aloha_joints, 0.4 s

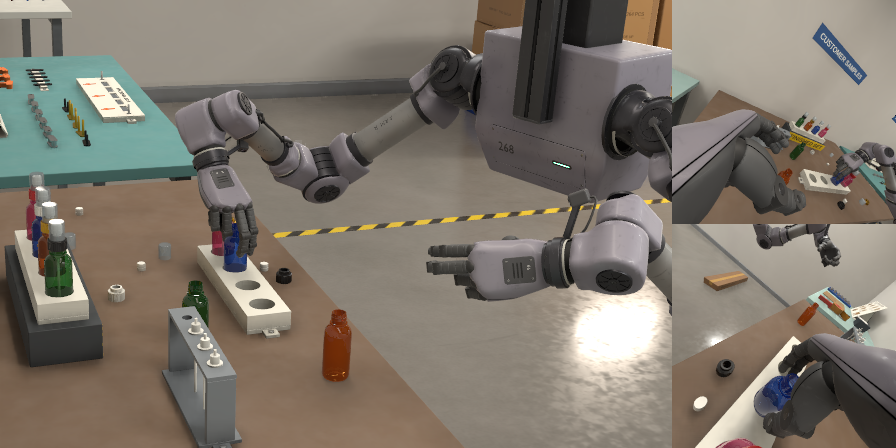R joints 27 39 105 83 -110 -48, 471 -342 85, -4 1 -100, 17 98 0, 57, tips 15 11 124, 24 83 125, 5 83 126, -11 40 66, -27 38 59. L joints 25 42 115 100 -71 45, 501 203 251, -26 -90 -34, -96 27 0, 62, tips 15 -9 125, 24 -85 125, 5 -86 125, -11 -40 66, -27 -37 60. Torso joints 388. Base. Camera 1552 1077 787, -64 -69 -35, -74 67 5
[0.442, 0.733, 2.011, 1.751, -1.242, 0.779, 0.64, 0.015, -0.009, 0.125, 0.024, -0.085, 0.125, 0.005, -0.086, 0.125, -0.011, -0.040, 0.066, -0.027, -0.037, 0.060, 0.466, 0.678, 1.840, 1.448, -1.914, -0.839, 0.59, 0.015, 0.011, 0.124, 0.024, 0.083, 0.125, 0.005, 0.083, 0.126, -0.011, 0.040, 0.066, -0.027, 0.038, 0.059, 0.388, 0.000, 0.000, 0.000]

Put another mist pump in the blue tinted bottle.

[0.442, 0.732, 2.010, 1.751, -1.243, 0.778, 0.64, 0.015, -0.009, 0.125, 0.024, -0.085, 0.125, 0.005, -0.085, 0.125, -0.011, -0.040, 0.066, -0.027, -0.037, 0.059, 0.542, 0.696, 1.857, 1.501, -1.958, -0.758, 0.57, 0.015, 0.013, 0.124, 0.024, 0.081, 0.125, 0.005, 0.081, 0.126, -0.011, 0.040, 0.066, -0.027, 0.038, 0.059, 0.388, 0.000, 0.000, 0.000]
